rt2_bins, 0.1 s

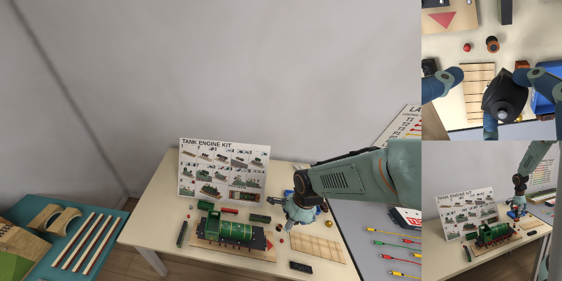R 365 -35 129, 8 -12 -99, 81 -57 14, 57, tips 0 -42 146, 31 16 148, -29 15 148. Base. Camera 58 224 716, 77 12 -63, 16 -99 0

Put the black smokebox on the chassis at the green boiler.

0 125 134 130 125 133 156 180 128 128 128 128 128 128 128 128 128 128 128 128
